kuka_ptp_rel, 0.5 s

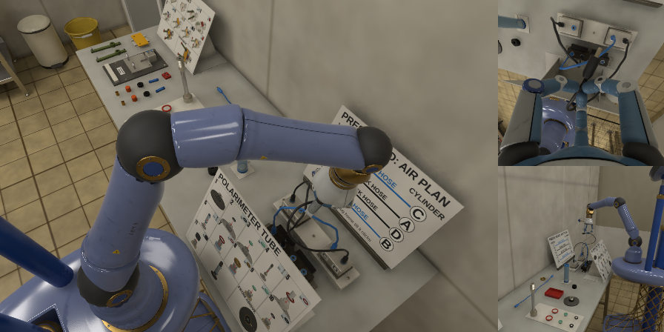R joints 2 24 -27 87 22 77 79, 509 -123 341, 2 20 -98, -37 -91 -20, 5, tips 0 -12 133, 9 6 132, -8 6 133. Torso joints 595. Base. Camera 160 -317 982, 35 47 -81, 80 -60 0

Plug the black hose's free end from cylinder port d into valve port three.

PTP_REL {A1 8.55, A2 8.97, A3 -5.16, A4 -2.09, A5 11.19, A6 5.85, A7 21.69}
GRIP(0.0)
